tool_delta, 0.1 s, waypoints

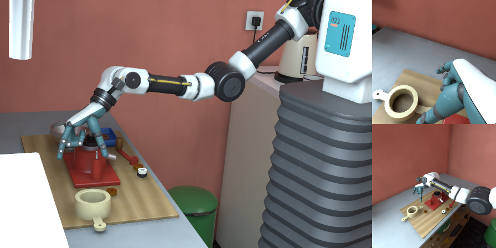R -219 576 1345, 14 90 -41, -95 0 -32, 71, tips 15 -12 123, 15 105 123, 6 44 74, -10 40 66, -21 39 60. Base. Camera 714, 3 33 94, 100 -8 0

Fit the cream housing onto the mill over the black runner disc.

R513494531501504496501t500500499i500500500m500500500r500500499l500500500 B500500500
